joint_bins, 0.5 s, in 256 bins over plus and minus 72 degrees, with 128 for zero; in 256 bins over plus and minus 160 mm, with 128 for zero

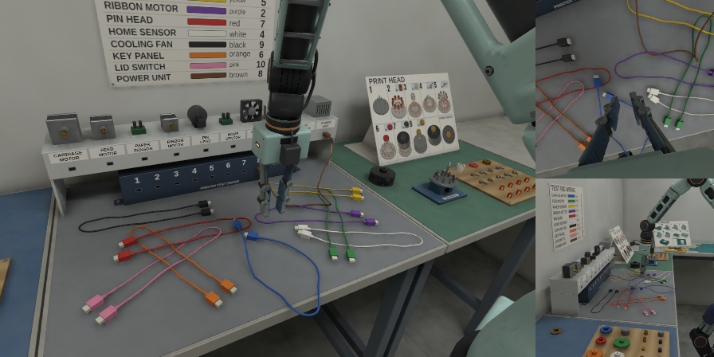R joints -7 38 -28 109 29 36 -24, 503 -130 883, 7 -2 -100, -26 -97 0, 26. Torso joints 372. Base. Camera 86 258 1263, 66 -58 -49, -63 -77 6

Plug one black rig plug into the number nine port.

126 130 126 122 128 132 128 48 128 128 128 128
